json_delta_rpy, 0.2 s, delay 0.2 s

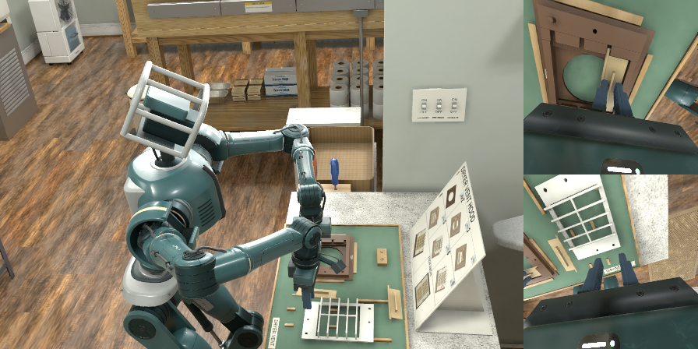R 418 -262 136, -1 -1 -100, -12 -99 1, 29. L 407 44 35, 0 0 -100, -100 1 0, 13. Base. Camera 558 -1447 1267, -16 83 -53, 99 13 -9

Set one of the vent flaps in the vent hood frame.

{"right": {"position": {"x": 0.4, "y": 7.2, "z": -2.2}, "rotation": {"roll": 0.1, "pitch": -0.3, "yaw": -8.5}}, "left": {"position": {"x": -0.2, "y": 3.6, "z": 24.1}, "rotation": {"roll": 0.0, "pitch": 0.0, "yaw": 1.2}}}
